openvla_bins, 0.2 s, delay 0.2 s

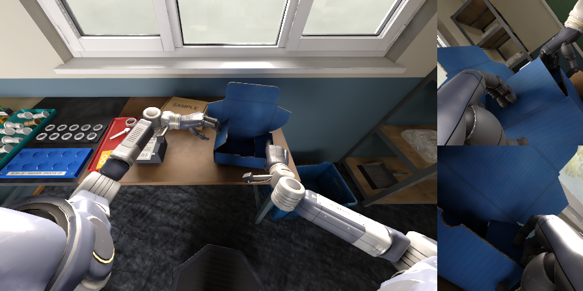R 193 48 638, 7 17 98, 11 -98 16, 36, tips 14 14 114, 15 86 113, 6 44 69, -10 41 62, -22 40 56. L -27 -47 655, 69 46 56, -72 45 53, 52, tips 15 -13 125, 23 -79 125, 7 -80 125, -10 -40 66, -22 -39 59. Base. Head 10 50. Camera 574, 0 -64 -77

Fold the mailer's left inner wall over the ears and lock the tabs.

128 128 128 128 128 128 54 128 128 128 128 128 128 128 128 128 128 128 128 128 128 128 135 137 136 129 126 144 140 128 128 128 128 128 128 128 128 128 128 128 128 128 128 128 128 128 128 128 128
